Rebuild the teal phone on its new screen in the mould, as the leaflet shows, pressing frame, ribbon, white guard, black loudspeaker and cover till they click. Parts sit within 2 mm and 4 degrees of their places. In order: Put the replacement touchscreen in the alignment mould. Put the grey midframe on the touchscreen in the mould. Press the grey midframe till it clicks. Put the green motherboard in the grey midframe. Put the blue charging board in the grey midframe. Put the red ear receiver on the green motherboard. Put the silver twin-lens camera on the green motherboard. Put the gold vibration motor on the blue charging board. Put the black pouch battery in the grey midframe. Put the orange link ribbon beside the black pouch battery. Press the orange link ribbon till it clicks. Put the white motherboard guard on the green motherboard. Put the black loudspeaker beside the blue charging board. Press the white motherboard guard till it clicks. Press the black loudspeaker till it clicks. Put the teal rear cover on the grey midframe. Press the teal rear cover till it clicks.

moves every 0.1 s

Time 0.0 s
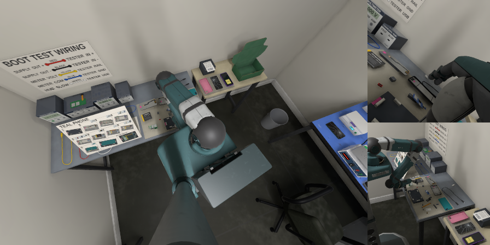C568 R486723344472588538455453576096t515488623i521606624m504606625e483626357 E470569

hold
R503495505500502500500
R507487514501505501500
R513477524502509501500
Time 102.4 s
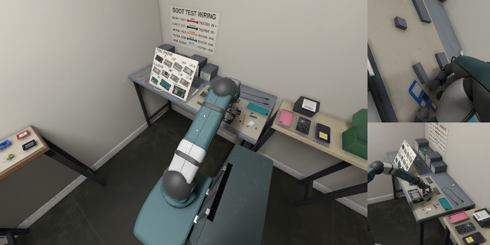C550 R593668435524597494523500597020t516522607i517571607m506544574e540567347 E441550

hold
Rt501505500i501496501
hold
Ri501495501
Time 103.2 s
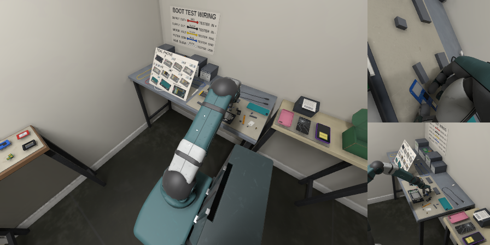C550 R593668435524597494523500597012t517526607i518563607m506544574e540566347 E441550

Ri500496501
Ri500496501
Ri500495500
Ri501495500
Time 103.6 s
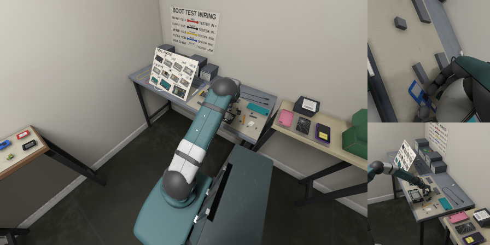C550 R593668435524597494523500597012t517524607i518558608m506544574e540566347 E441550

Ri501495500
Ri501496501
Rt500503499i500499499
Rt500504499m500500497
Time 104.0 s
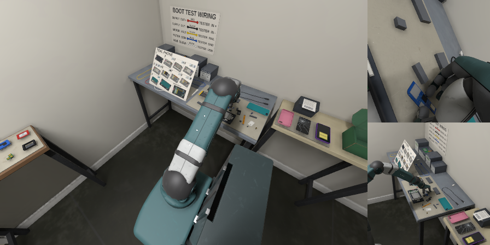C550 R593668435524597494523500597012t517524607i519557608m506544574e540566347 E441550

Ri500499498
Rm500500497
Rm500500497
hold
Rm500500497
hold
R500499500
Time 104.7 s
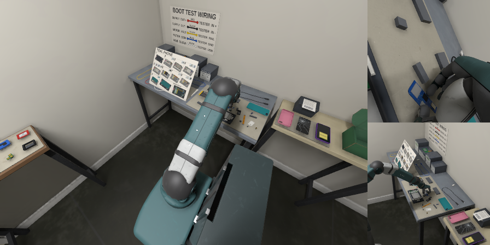C550 R593668435524597494523500597011t517525607i519558608m506544568e540566347 E441550

R500494500
R500482501t500501499m500500499
R498469501500499500500t500501499i500498500
R486468508500496498500
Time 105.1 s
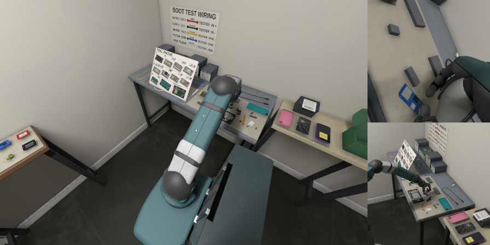C550 R593661435524597494523500597008t517527606i519555606m506544567e538563344 E441550

R468479518500490497500t501505500i500497501m500500508
R454489525499486496500t501504501i500497501m500500508
R448493527499485495500t501504501i501496501
R447494525500485495500t500505500i500497500
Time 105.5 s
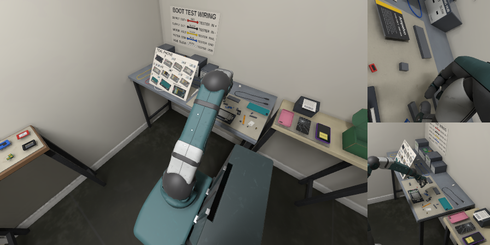C550 R576654444530595498505500600002t518531606i519552608m506543574e530559346 E441550

R455495519500488496500t500505500
R475498510t500505500
Rt500505500
Rt500504500
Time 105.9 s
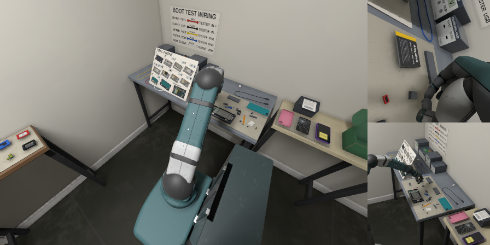C550 R564653449533594502494500600000t518537607i519551608m506543574e526559347 E441550

R500500500500500500500t500502500i500502500
R509501496500502500500t500489500i498516500
R522503491500505501500t499485500i498517499
R537505484500509502500t499486500i498517500
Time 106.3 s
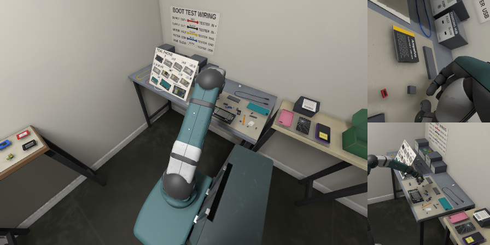C550 R569654447533594501497500600009t517530607i518563608m506544574e527559347 E441550

R550506477500512502500t499492500
R555509472500513502500
R554512471500513502500
R539515478500509501500
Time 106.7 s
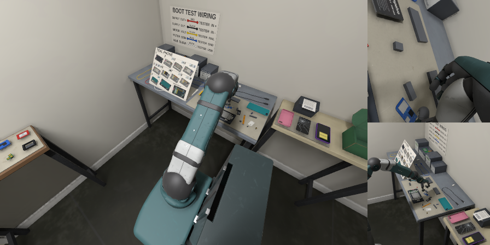C550 R590657437529596495515500599021t517522607i517572608m506544574e537561344 E441550

R519519489500504500500
R505516496
R501507499
hold
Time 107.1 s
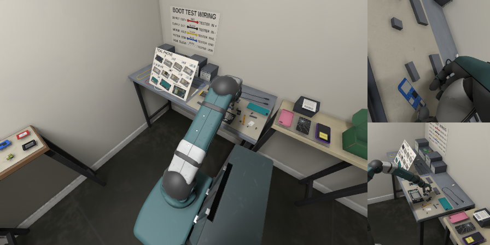C550 R595663434528596494519500598021t517522607i517572608m506544574e539564345 E441550

hold
R500502500
R500508500
R500513501
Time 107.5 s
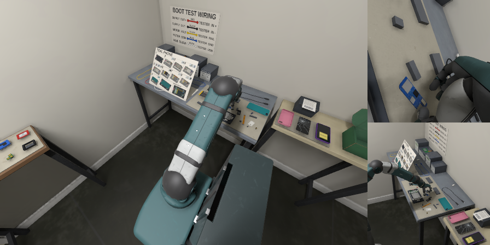C550 R595665434528596494518500598021t517522607i517572608m506544574e540565345 E441550

R500511501
hold
hold
hold
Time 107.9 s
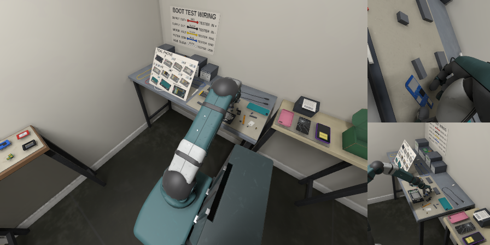C550 R595667434528596495518500598021t517522607i517572608m506544574e540566346 E441550

R499502500
R499503500
hold
hold
Rt501505499i501495500
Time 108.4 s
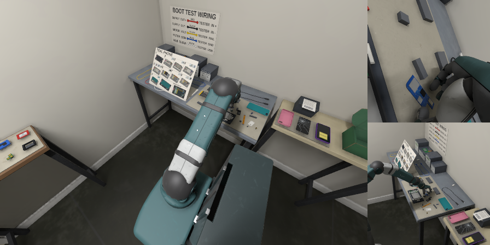C550 R595668434529596495518500598021t517522607i517572607m506544574e540566346 E441550

R500502499
hold
R500502499t500502500i500495500
hold
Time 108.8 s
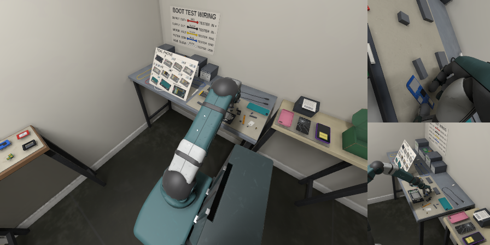C550 R595668434529596495518500598013t517527606i517567607m506544574e540566346 E441550

Rt499497501i500496501
Ri500496501
Rt500497500i501496501
Ri500495501
